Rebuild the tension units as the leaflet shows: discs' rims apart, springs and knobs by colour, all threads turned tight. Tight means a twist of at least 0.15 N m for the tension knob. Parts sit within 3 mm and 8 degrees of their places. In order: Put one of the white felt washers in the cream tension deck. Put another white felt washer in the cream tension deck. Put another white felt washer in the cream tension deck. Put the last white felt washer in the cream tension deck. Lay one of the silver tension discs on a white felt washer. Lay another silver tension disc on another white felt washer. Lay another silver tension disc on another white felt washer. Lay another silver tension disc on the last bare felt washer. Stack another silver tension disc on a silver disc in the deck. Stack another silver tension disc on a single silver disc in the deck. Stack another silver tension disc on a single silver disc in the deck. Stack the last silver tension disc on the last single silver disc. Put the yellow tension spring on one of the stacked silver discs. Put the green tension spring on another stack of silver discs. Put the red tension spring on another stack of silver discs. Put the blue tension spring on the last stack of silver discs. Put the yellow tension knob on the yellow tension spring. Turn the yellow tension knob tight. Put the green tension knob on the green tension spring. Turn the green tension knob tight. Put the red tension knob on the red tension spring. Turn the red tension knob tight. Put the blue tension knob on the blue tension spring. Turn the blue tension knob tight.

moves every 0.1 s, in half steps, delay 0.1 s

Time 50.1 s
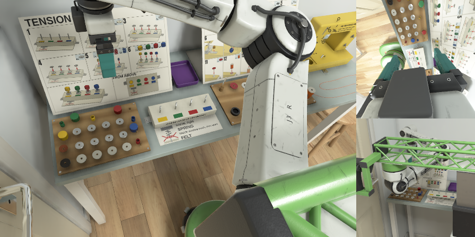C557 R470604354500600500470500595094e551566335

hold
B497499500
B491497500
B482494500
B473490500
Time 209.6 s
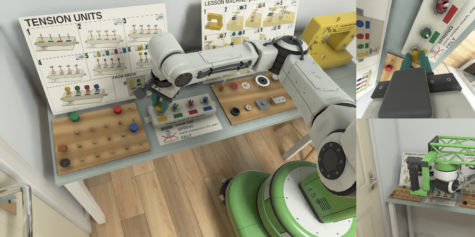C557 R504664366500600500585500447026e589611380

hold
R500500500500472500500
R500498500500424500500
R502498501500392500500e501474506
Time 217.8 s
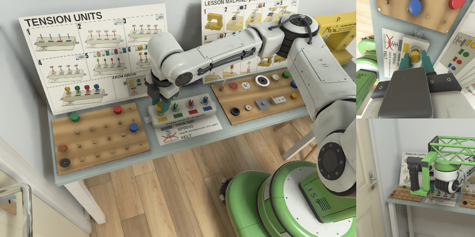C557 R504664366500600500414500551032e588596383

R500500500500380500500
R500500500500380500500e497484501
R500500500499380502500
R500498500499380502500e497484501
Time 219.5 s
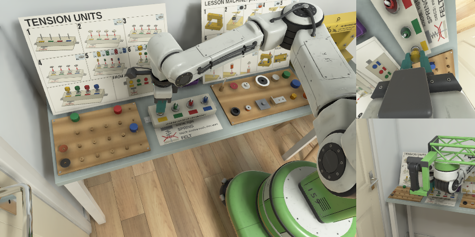C557 R504664366500600500511500401025e587589383

R502500501500574500500e502504501
R502500501500608500500
R502498501500620500500e500508500
R500498500500620500500
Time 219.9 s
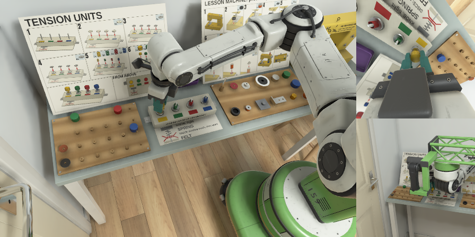C557 R504664366500600500445500417025e587590383

R501500498500620500500
R501500498500620500500e503510499
R501500498500620500500
R498500499500618500500
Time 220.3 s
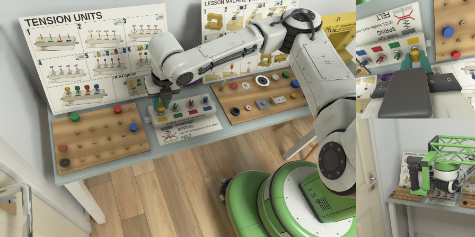C557 R504664367500600500400500491025e588593383

R498498499498618499500e500510500
R498498499498620499500
R497500498500620500500
R497498498500620500500
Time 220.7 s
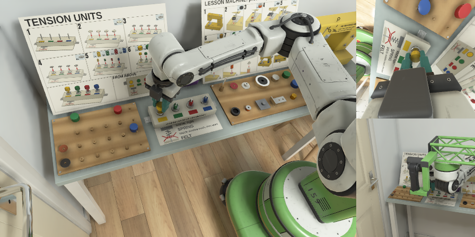C557 R504664367500600500430500571025e589596383

R496498499500620500500e498514499
R496498499500620500500
R496498499500620500500
R494498501499620502500e499520497
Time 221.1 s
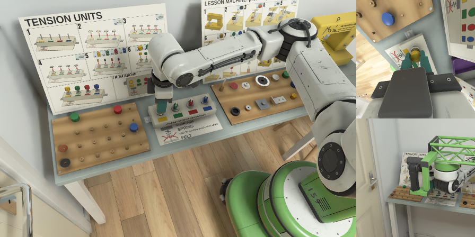C557 R505664366501600500512500599025e589600382

R494498501501620503500
R494498501501616503500e499516497
R496498502502608501500
R496498502500598500500
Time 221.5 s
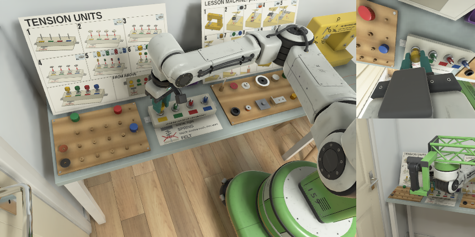C557 R504664366501600500582499557025e589604382

R496498502500588500500e499516497
R497498501502582501500
R498498499502576501500
R498500499500570500504e501512498
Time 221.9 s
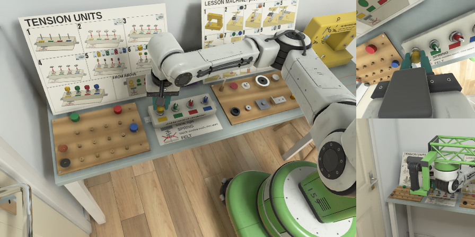C557 R504664366500600500600500500026e589608381

R498500499500566500500
R498500499500562500500
R498500499499558502500
R497500501499544502500e501506498
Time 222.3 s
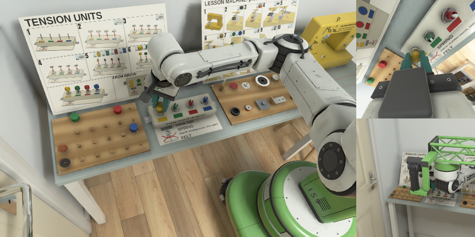C557 R504664366500600500590500456026e589611381

R497500501500522500500
hold
hold
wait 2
R497500501502502501510
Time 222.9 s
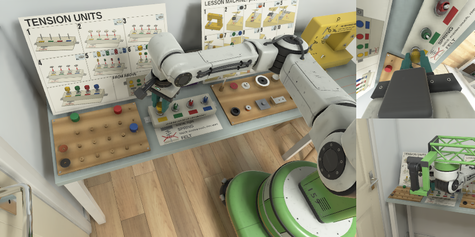C557 R504664366501600500585499448025e589610381

R497500501502502501509
hold
hold
hold
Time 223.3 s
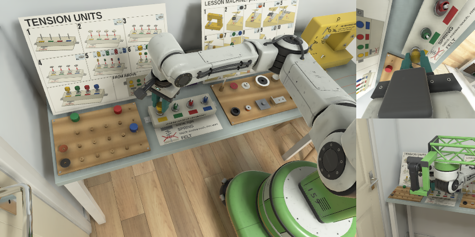C557 R504664366500600500585500447032e589610381

hold
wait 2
R500484500500498500500
R496468499500496500500
R476464496500490500500
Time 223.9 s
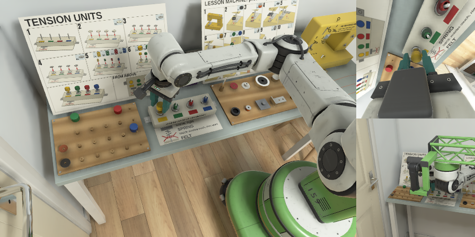C557 R504662366500600500585500448034e588609381

R452470493500482500500
R424484491500472500500
R402496489500464500500e404482490
R393502485500458500500e397482483
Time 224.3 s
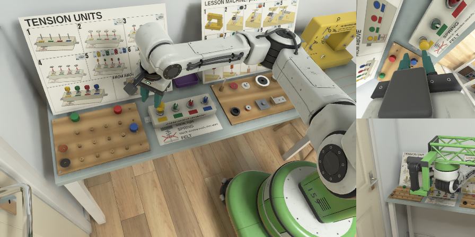C557 R491657365500600500593500462034e573605380

R390502485500458500500e395484474
R389502487499458502500e393486466
R389502487501458503500e398488459
R390502485501458503500e396486451
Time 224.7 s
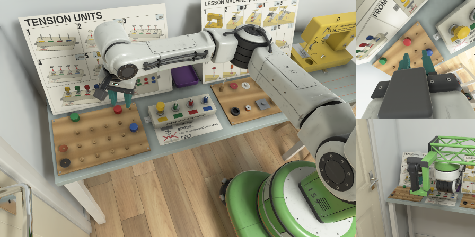C557 R468658362501600499600499493034e550602373

R390504485502458501500e400488442
R392510487502458501500e397490430
R401520488501462503500e405498426
R426538492501472503500e426510435
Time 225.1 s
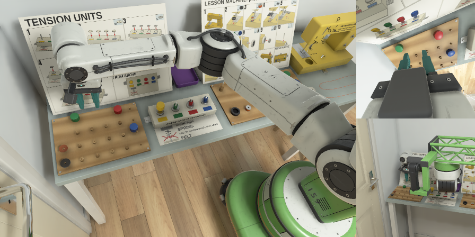C557 R445660358501600499597499524034e528600358

R453554495502482501500
R477550499502490501500
R493532500
R501516503
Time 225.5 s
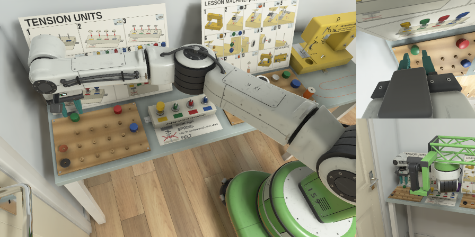C557 R436669357501600500594499535034e521604350

hold
hold
hold
hold
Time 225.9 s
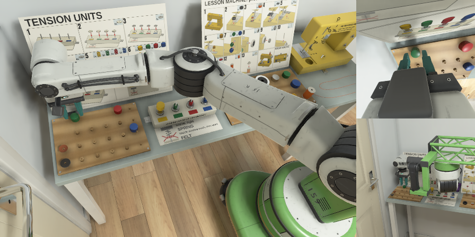C557 R436671357500600500594500535034e521604350

R498512499e498500492
R498526499e498504489
R499532497
R501528498
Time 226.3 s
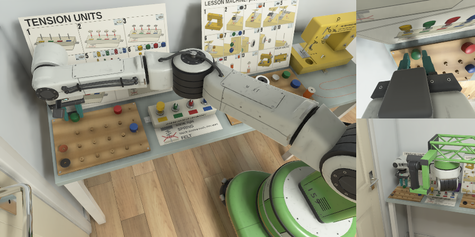C557 R435675357500600500594500535034e520606349

R502512501
hold
hold
R500500500500500500493
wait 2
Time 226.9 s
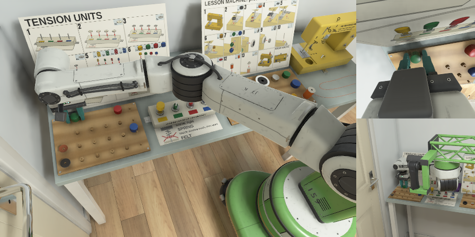C557 R436677357500600500594500535034e520607348

hold
R500498500
R500498500500500500493
hold
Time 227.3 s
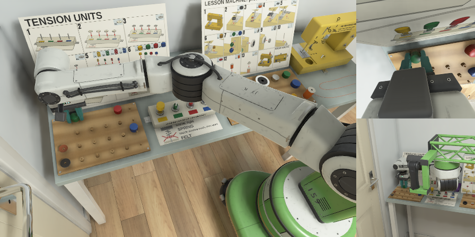C557 R436677357500600500594500535026e520607348

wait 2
R500500500502500501493
R500500500502500501504
R500500500500500500500
hold
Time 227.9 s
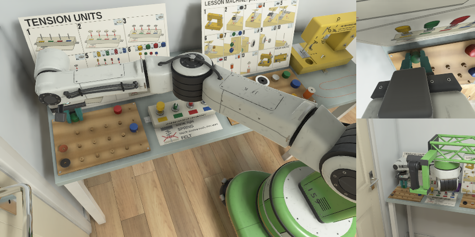C557 R435677357500600501594500535025e520607348

hold
hold
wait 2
R500484500
R500464500
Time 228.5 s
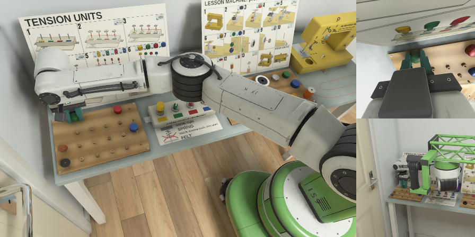C557 R435676357500600500594500535025e520606349

R503436502500498500500
R506420502500490500500
R518426502500472500500e522462531
R531444504498454499500e533468538
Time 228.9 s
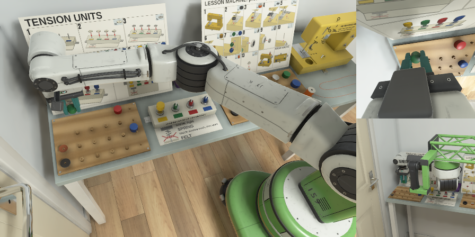C557 R437661358500600501590500544025e523599354

R545468508498434499500e543480545
R554486509498418499500e553492547
R558496509500412500500e556500546
R558498509500412500500e556502542
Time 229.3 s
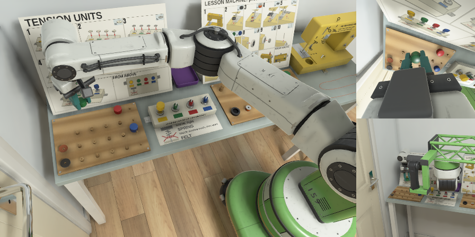C557 R448657359499600500552500585025e534597364

R558498509501412498500e552498537
R558498509501410498500e550496533
R558498509498410499500e551492531
R558498509498412499500
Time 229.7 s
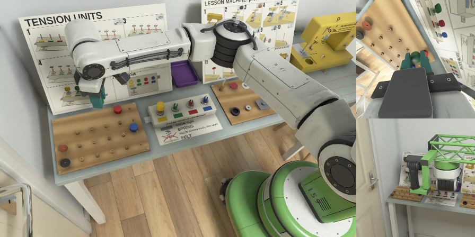C557 R460656362500600500488500599025e546596371

R558498509500412500500
R558498509500410500500
R558498509500410500500e552490522
R558498509501410498500e553484521
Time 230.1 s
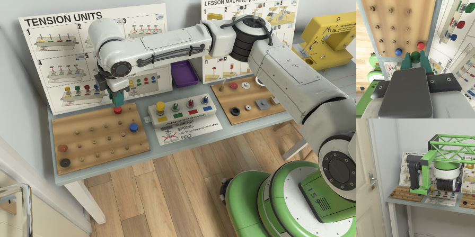C557 R473656364499600500429500570025e558595377

R558498509501410498500
R557498508498410499500
R556496510498412499500e553494513
R557498511500412500500e556488513
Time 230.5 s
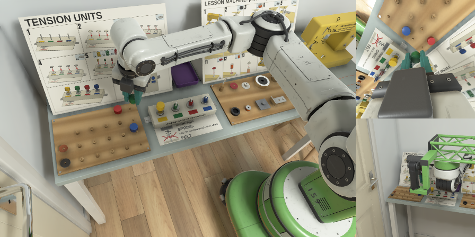C557 R485656366500600500401500511025e570594381

R558498509500410500500e557488511
R558498509500410500500e557494508
R558496509500410500500e558492507
R558498509500410500500e559488505
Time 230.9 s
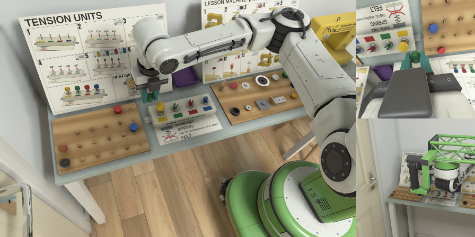C557 R498655368500600500415500447025e583592383

R557498508500410500500
R557498508500410500500
R556498510500414500500
R551500510498420499500
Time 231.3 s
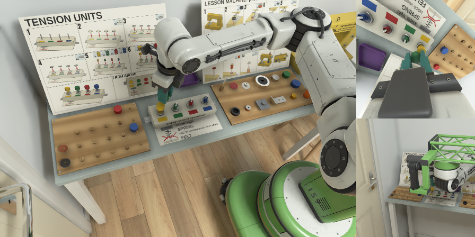C557 R510655370500600500466500406025e595591383

R542508506498434499500e543494497
R530518505500452500500e528498497
R518524502500472500500
R509522501500488500500
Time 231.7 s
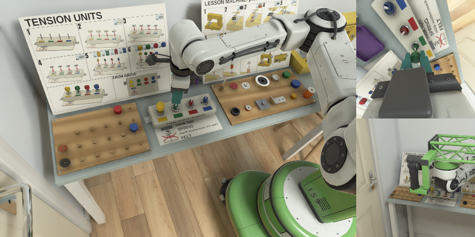C557 R517658371500600500503500400025e602591382

R503514499
hold
hold
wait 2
R500506500
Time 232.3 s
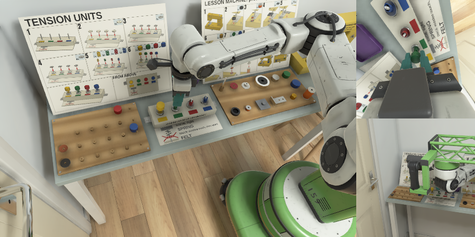C557 R517660371500600500504500400025e602592382

R499514502
R500518500
R500516500
hold
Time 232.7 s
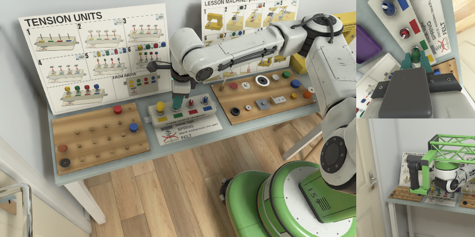C557 R517664371500600500504500400025e602594382

R500502500
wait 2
R500502500500550500500
R500502500500600500500
R500502500500620500500
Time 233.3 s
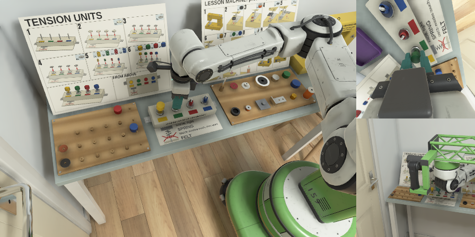C557 R517664371500600500480500402025e602596382

R500502500500620500500e499518497
R500502500500620500500
R500502500500622500500
R499502502500622500500
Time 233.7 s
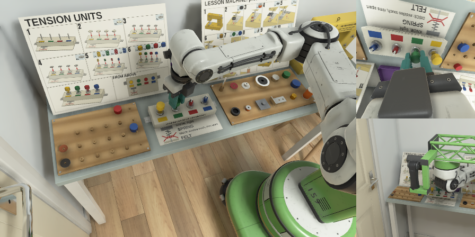C557 R517664371500600500411500454025e603601381

R499502502498622499500e498524496
R499502502498622499500
R497502501500620500500
R497502501500620500500
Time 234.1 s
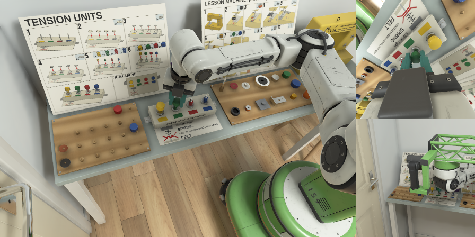C557 R517664371500600500409500541025e603607380

R497502501500622500500e499526494
R497502501500622500500
R497502501500620500500
R499502502500620500500
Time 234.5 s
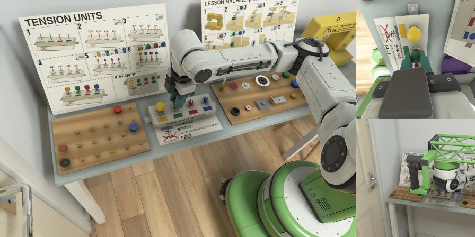C557 R517664371500600500475500597025e603613379

R499502502500622500500e494530491
R499502502500622500500
R499502502500622500500
R499502502500622500500e496534488
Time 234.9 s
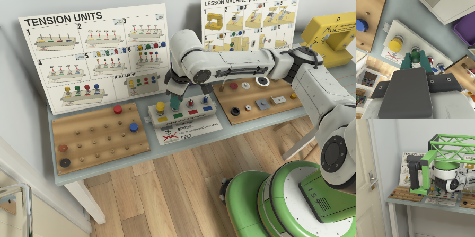C557 R517664371500600500560500580025e602620376

R499502502500620500500
R499502502500620500500
R499502502500622500500e492538483
R499502502500618500500e495524490
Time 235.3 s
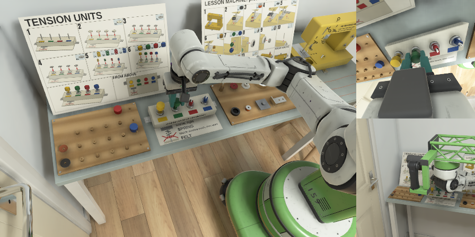C557 R517664371501600500600499504025e600627373

R499502502500610500500e501504498
R499502502500574500500
R499502502500530500500
hold
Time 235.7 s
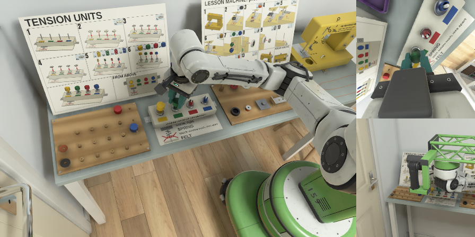C557 R517664371500600500582500443025e600629373

hold
R499502502500500500510
R499502502500500500507
hold
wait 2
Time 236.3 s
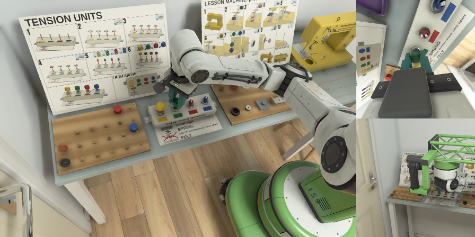C557 R517664371500600500581500442032e600629373

hold
R500498500500482500500
R500498500500436500500e507474512
R500498500500398500500
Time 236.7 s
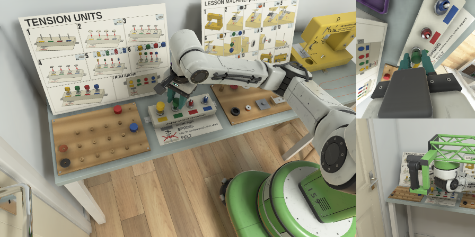C557 R517664371500600500592500460032e600626374

R502498501502382501500e511460517
R500500500499380502500
R501500498500380500500
R500498500500380500500e504464512
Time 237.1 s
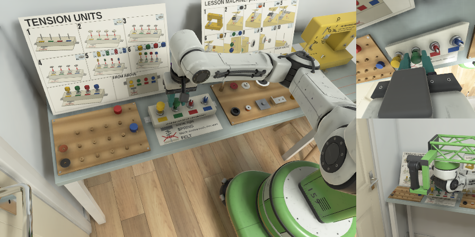C557 R517664371500600500589500546032e602619377

R500498500500380500500
R502498501500380500500e505464510
R500500500500380500500
R500500500500380500500
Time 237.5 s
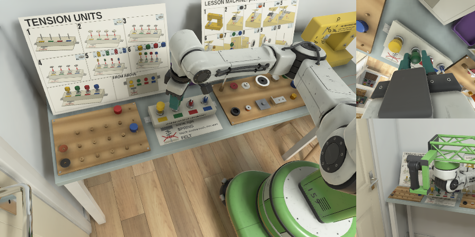C557 R517664371500600500520500598032e603612379

R500500500500380500500e500470507
R501498498500380500500
R500498500500380500500
R500500500500380500500e501472506
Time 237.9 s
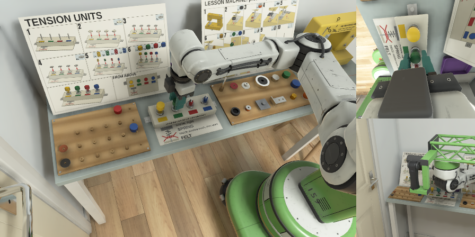C557 R517664371500600500436500577032e603606380

R500500500500380500500
R500498500500380500500
R500498500500380500500e499472504
R500498500500380500500
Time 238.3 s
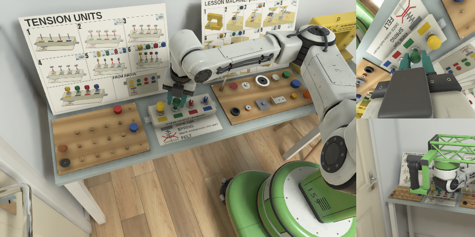C557 R517664371500600500400500498032e602600381

R500498500499380502500
R500500500499380502500
R502500501500380500500e496478502
R500500500500380500500
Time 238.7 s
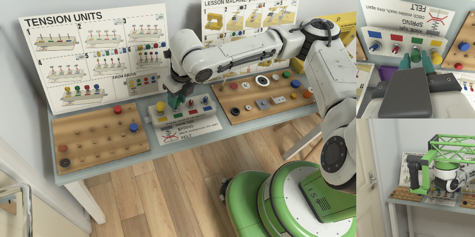C557 R517664371500600500439500421032e602595382

R500498500500380500500
R501498498500398500493e499480502
R501498498500444500500
R500500500
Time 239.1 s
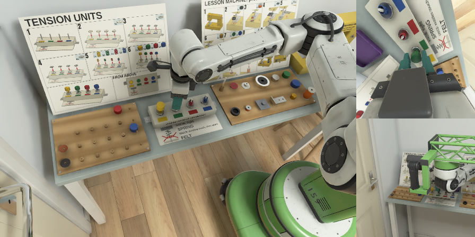C557 R517664371500600500503500400032e601591382

hold
hold
R500498500500500500493
hold
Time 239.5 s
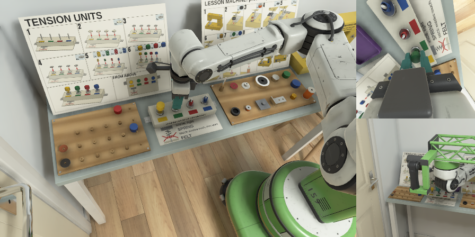C557 R517664371501600500504500400025e601592382

R500498500500500500493
R500498500500518500500
R500500500500564500500
R499500502500604500500
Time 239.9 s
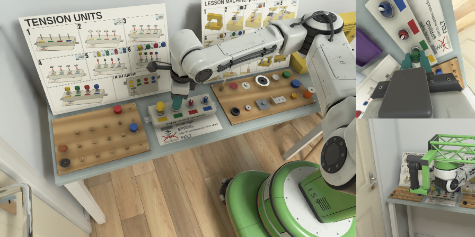C557 R517664371500600500483500401025e602593382

R499500502500618500500
R500500500500620500500e501516498
R500500500500620500500
R500500500500620500500
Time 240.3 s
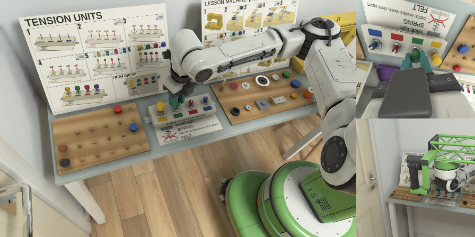C557 R517664371500600500413500451025e602597382

R500500500500620500500
R500500500500620500500e502520497
R500498500500620500500
R499498502500620500500
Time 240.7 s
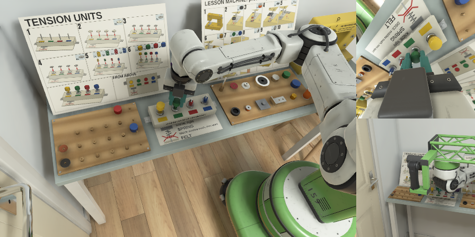C557 R517664371500600500407500537025e603602381

R497498501498620499500
R497498501498620499500e498522496
R497498501500620500500
R497498501500620500500
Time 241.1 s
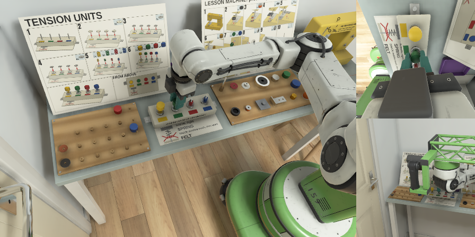C557 R517664371500600500471500596025e603608380

R497498501500620500500e499526494
R497498501500620500500
R497498501500620500500
R497498501500622500500e494530491
